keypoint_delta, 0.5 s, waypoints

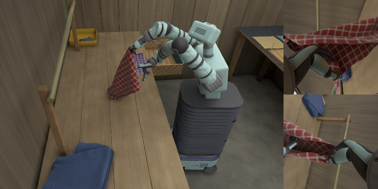R -34 670 1176, -53 71 47, -66 0 -75, 0, tips 10 35 105, 18 39 104, 3 41 107. L 9 855 1150, -27 70 -66, 88 46 13, 61, tips 12 -3 105, 18 -76 105, 4 -76 105. Base. Camera 1893, 2 66 75, 100 -4 0

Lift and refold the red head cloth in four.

R500500500t508539475i497477485m502484490 L500500500504502501496498499t500500499i501500500m500500500 B500500500
